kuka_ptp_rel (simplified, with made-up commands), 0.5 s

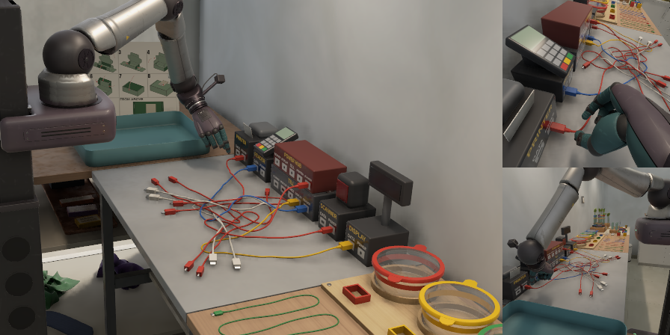R joints -32 76 17 68 116 -72 6, 562 244 65, 45 -6 -89, -13 -99 0, 10, tips 15 29 124, 15 65 126, 7 44 73, -10 41 64, -22 40 58. Torso joints 811. Base. Camera -266 -1655 799, 41 84 -36, 91 -42 4

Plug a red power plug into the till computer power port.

PTP_REL {A1 -0.78, A2 -7.26, A3 -3.99, A4 20.37, A5 -16.87, A6 14.28, A7 5.34}
GRIP(10.8)
SET_thumb({thumb_x -0.2, thumb_y -1.1, thumb_z 0.0})
SET_middle({middle_x 0.0, middle_y -0.1, middle_z 1.0})
SET_ring({ring_x 0.0, ring_y -1.0, ring_z 1.1})
SET_little({little_x 0.1, little_y -0.6, little_z 1.0})
